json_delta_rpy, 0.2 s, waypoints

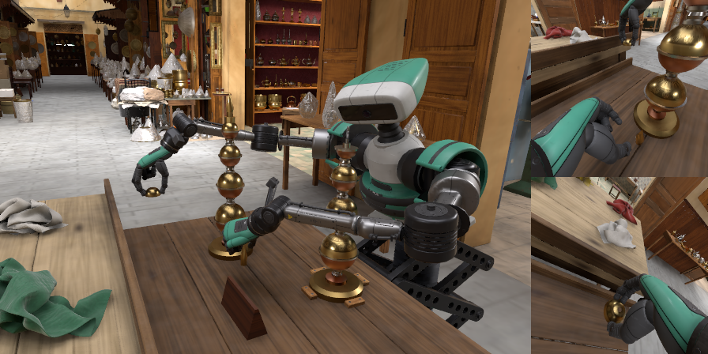R 774 -303 189, 1 0 -100, 97 -23 1, 39, tips 14 17 124, 24 71 126, 6 72 125, -10 42 60, -21 41 54. L 586 -48 89, -29 -49 -82, -86 50 1, 21, tips 15 -21 125, 15 -72 125, 6 -43 74, -10 -40 66, -21 -39 60. Base. Camera 950 877 578, -41 -87 -29, -91 42 2

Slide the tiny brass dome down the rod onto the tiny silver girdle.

{"right": {"position": {"x": -2.1, "y": 12.9, "z": 47.4}, "rotation": {"roll": 0.0, "pitch": 0.0, "yaw": 4.5}, "grip": 0.25, "thumb": {"thumb_x": 0.2, "thumb_y": 6.2, "thumb_z": -0.8}, "index": {"index_x": -0.4, "index_y": -2.5, "index_z": -0.4}, "middle": {"middle_x": -0.1, "middle_y": -3.6, "middle_z": -0.8}, "ring": {"ring_x": -0.1, "ring_y": 0.2, "ring_z": 0.0}, "little": {"little_x": 0.3, "little_y": 0.0, "little_z": 0.0}}, "left": {"position": {"x": -0.1, "y": 0.1, "z": 0.2}, "thumb": {"thumb_x": 0.1, "thumb_y": 0.1, "thumb_z": 0.0}, "index": {"index_x": -0.2, "index_y": 0.7, "index_z": 0.1}, "middle": {"middle_x": -0.8, "middle_y": 0.0, "middle_z": 0.2}, "ring": {"ring_x": -0.1, "ring_y": -0.3, "ring_z": -0.6}, "little": {"little_x": 0.2, "little_y": 0.0, "little_z": 0.1}}, "base": {"forward": 0.1, "left": 0.1, "turn_left": 0.0}}
